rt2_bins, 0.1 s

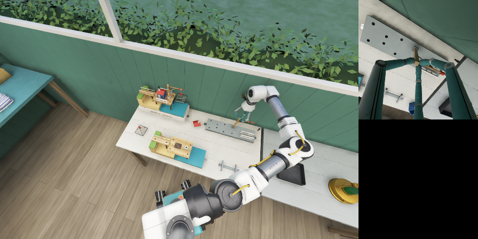R 437 -643 172, -2 -3 -100, -59 -80 4, 9, tips 0 -16 200, 6 5 199, -7 5 200. Base. Camera 54 -34 1102, 48 -15 -86, -31 -95 -1

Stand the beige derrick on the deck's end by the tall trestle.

0 127 128 134 128 128 128 255 128 128 128 128 128 128 128 128 128 128 128 128
